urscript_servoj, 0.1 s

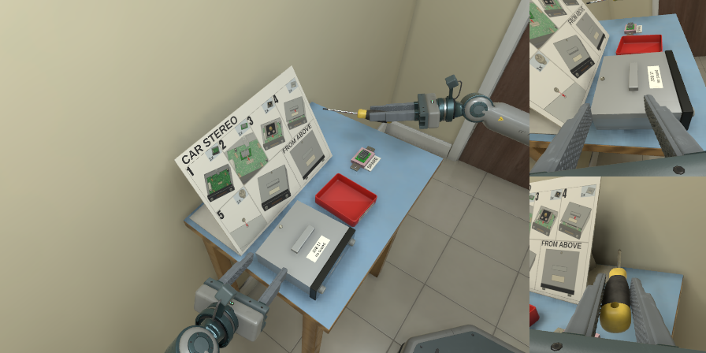R joints -6 39 6 110 -109 28 -16, 637 -394 114, 91 36 -20, 31 -92 -24, 33. L joints 34 38 -28 87 102 -73 114, 639 168 103, 10 -88 -47, -99 -11 0, 70. Torso joints 712. Base. Camera 406 423 815, 40 -50 -77, -82 -56 -7
servoj([-0.1087, 0.6775, 0.1120, 1.9163, -1.9048, 0.4871, -0.2831]) # right
rq_move(190) # right
servoj([0.5972, 0.6561, -0.4942, 1.5138, 1.7803, -1.2787, 1.9967]) # left
rq_move(115) # left
set_torso([0.712])
set_base([0.000, 0.000, 0.0000])

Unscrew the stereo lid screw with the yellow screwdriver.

servoj([-0.1234, 0.7299, 0.1600, 1.8985, -1.3649, 0.6177, -0.5236]) # right
rq_move(210) # right
servoj([0.5970, 0.6557, -0.4950, 1.5148, 1.7785, -1.2775, 1.9974]) # left
